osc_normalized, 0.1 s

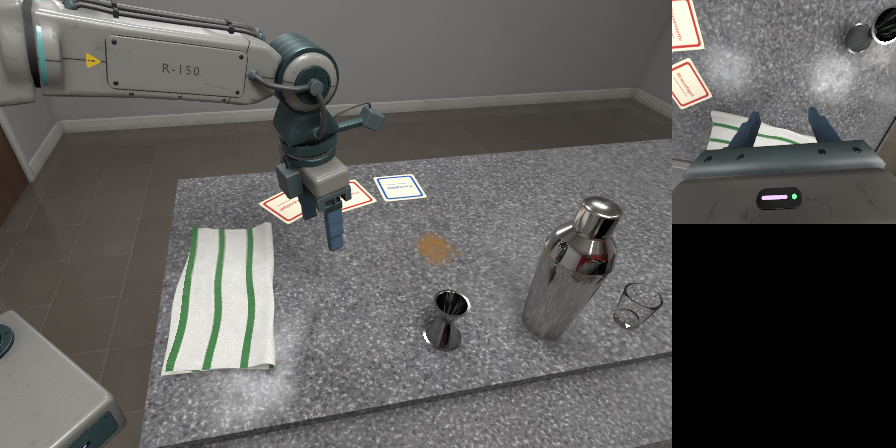R 346 504 131, 7 11 -99, 89 -45 1, 69. Camera 618 110 518, -41 66 -63, 83 55 3

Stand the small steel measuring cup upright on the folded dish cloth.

[0.148, 0.012, 0.016, 0.018, -0.007, -0.062, -0.31]
